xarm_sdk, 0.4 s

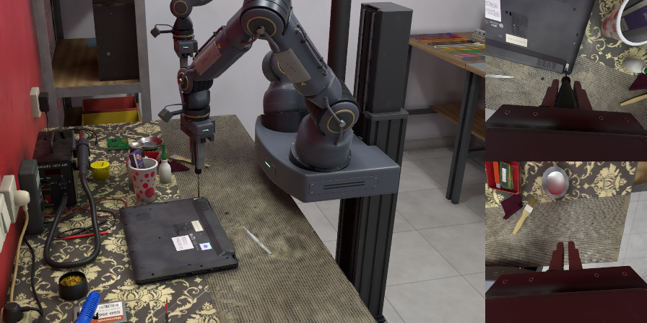R 342 -378 233, 0 0 -100, 0 -100 0, 8. L 376 87 132, 0 0 -100, 24 -97 0, 26. Base. Camera 588 1452 747, -22 -89 -41, -97 23 1
right.set_servo_cartesian([341.5, -377.6, 232.7, -179.8, 0.0, 0.3])
right.set_gripper_position(59)
left.set_servo_cartesian([376.2, 87.1, 131.8, -179.9, 0.2, 14.0])
left.set_gripper_position(203)
base.move(0.0, 0.0, 0.0)

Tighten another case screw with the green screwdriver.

right.set_servo_cartesian([341.3, -377.8, 232.6, -179.8, 0.0, 0.2])
right.set_gripper_position(68)
left.set_servo_cartesian([376.4, 86.6, 132.3, -180.1, 0.0, 64.2])
left.set_gripper_position(0)
base.move(-0.1, 0.0, 0.0)
